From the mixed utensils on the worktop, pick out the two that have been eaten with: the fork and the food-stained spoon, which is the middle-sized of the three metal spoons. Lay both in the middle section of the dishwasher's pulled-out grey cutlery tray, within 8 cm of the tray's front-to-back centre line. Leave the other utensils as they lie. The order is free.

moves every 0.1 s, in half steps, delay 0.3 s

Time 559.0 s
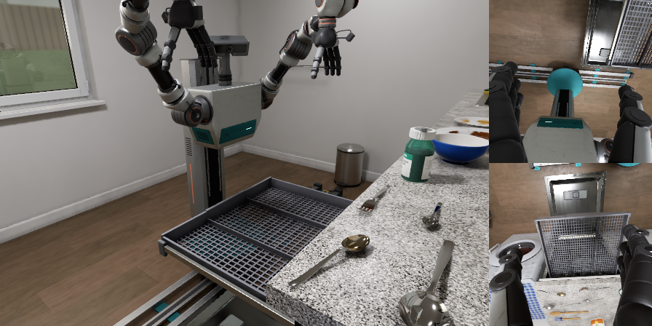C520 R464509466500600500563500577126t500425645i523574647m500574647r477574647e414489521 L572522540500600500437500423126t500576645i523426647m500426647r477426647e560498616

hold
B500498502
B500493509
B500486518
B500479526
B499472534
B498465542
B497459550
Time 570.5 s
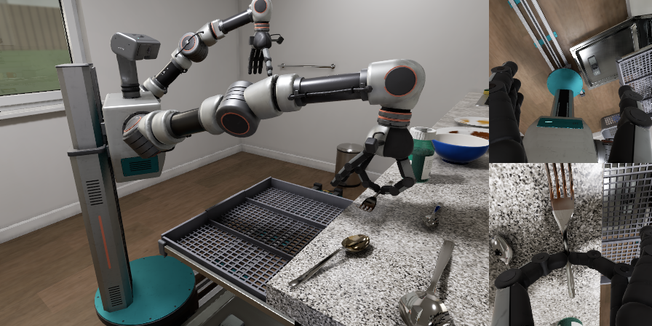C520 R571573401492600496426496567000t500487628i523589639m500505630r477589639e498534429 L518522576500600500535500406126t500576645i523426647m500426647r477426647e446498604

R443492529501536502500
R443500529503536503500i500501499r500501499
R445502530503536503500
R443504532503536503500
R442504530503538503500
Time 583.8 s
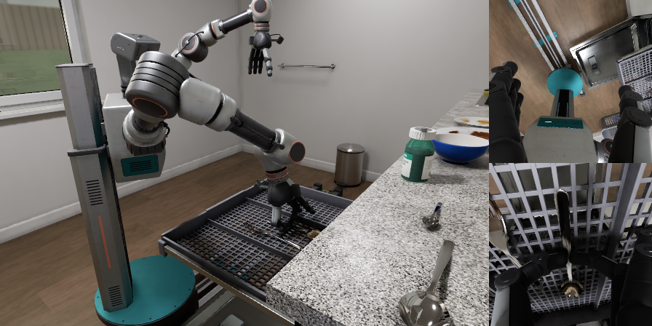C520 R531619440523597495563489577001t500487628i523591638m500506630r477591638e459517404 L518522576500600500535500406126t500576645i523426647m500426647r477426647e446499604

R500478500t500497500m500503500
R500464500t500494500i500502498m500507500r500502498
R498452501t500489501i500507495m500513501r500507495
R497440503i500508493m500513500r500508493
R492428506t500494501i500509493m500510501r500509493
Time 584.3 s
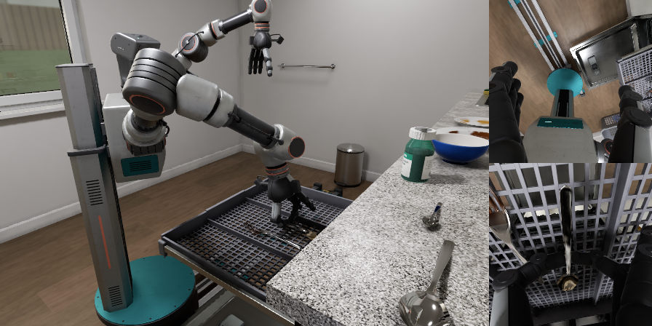C520 R531615440523597495563489577006t500485628i523591639m500509630r477591639e457516404 L518522576500600500535500406126t500576645i523426647m500426647r477426647e446499604

R485418513i500506495m500505500r500506495
R478412518i500504496r500504496
R472418523
R468430527i500502498r500502498
R469442526
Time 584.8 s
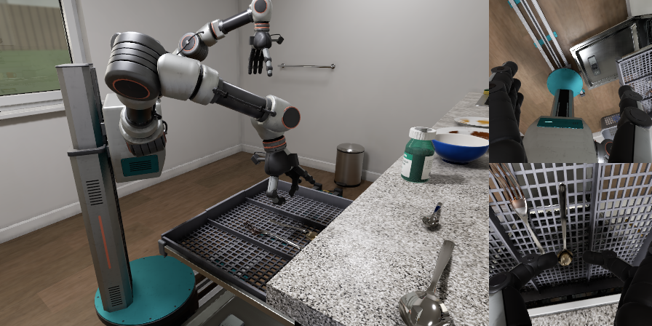C520 R528596442524597495563489577029t500475629i523601630m500522631r477601630e449509406 L518522576500600500535500406126t500576645i523426647m500426647r477426647e446499604

R474454522
R482464515
R486476511i500504496r500504496
R492488506
hold
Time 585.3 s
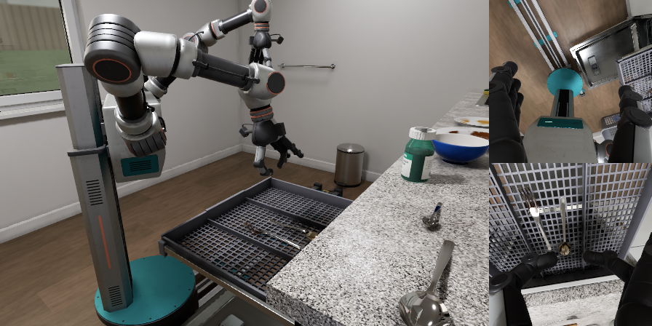C520 R520579448524597495563489577030t500475629i523600632m500523630r477600632e438501410 L518522576500600500535500406126t500576645i523426647m500426647r477426647e446499604

hold
hold
hold
hold
hold
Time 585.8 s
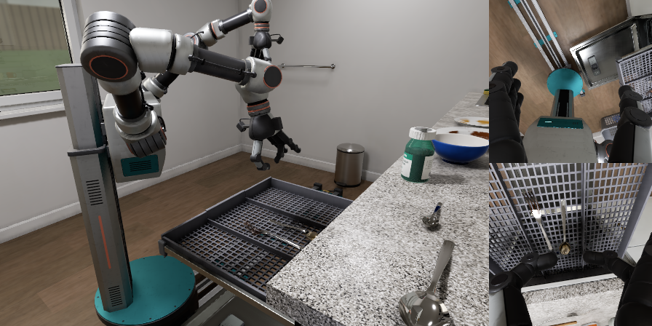C520 R519576449523597495563489577030t500475629i523600631m500523630r477600631e436500410 L518522576500600500535500406126t500576645i523426647m500426647r477426647e446499604

hold
hold
hold
hold
hold
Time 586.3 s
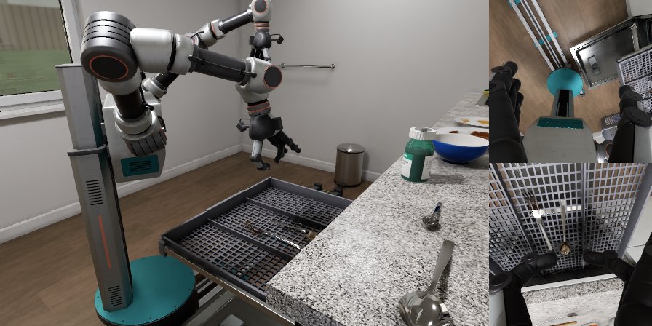C520 R519577449523597495563489577030t500475629i523600631m500523630r477600631e436500410 L518522576500600500535500406126t500576645i523426647m500426647r477426647e446499604

hold
hold
hold
hold
hold
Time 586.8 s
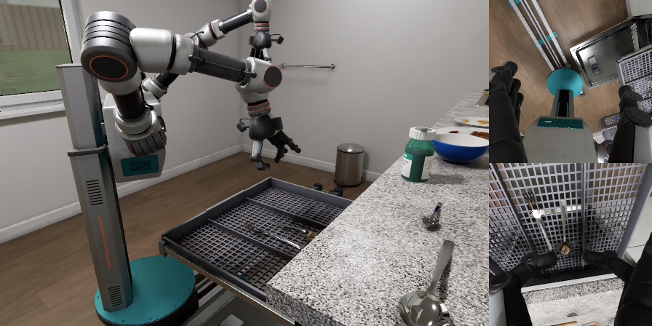C520 R519577449523597495563489577030t500475629i523600631m500523630r477600631e436500410 L518522576500600500535500406126t500576645i523426647m500426647r477426647e446499604

done
